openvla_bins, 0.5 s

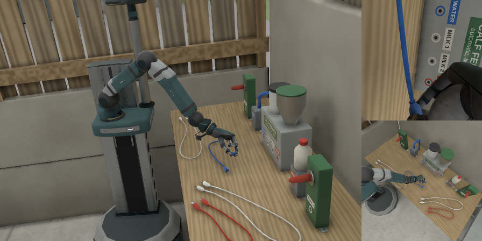R 242 150 1714, 32 84 -43, 94 -22 28, 2, tips 15 35 124, 16 60 125, 7 45 63. Base. Camera 1780, -11 -90 -42

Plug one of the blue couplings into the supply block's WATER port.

155 95 194 103 72 136 0 128 128 128 128 128 128 128 128 128 128 128 128
